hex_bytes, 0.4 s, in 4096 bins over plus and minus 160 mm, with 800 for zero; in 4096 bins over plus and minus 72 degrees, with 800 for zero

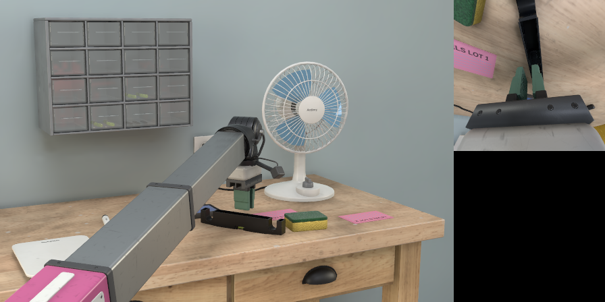R 44 431 1613, 0 100 0, -47 0 -88, 13. Camera 1373, 0 18 98, 100 0 0

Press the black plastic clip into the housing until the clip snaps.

8007E34D9800800800033
